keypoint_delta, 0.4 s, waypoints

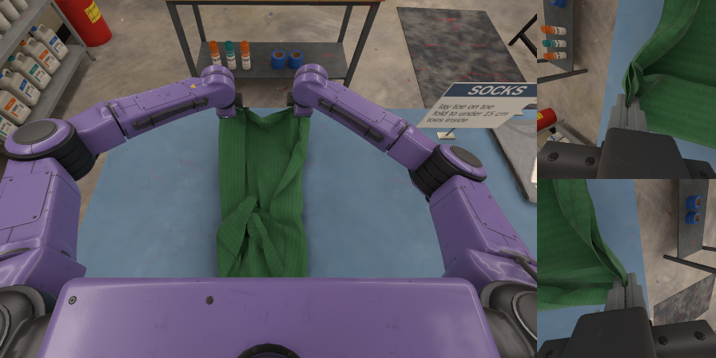R 98 575 553, 0 86 50, -1 -50 86, 6. L -120 576 548, 0 87 50, 2 50 -87, 5. Base. Head 0 63. Camera 1534, 0 89 45, 100 0 0

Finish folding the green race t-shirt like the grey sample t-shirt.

R501567534498495509498499500 L499566534501496509501501500 B501500500
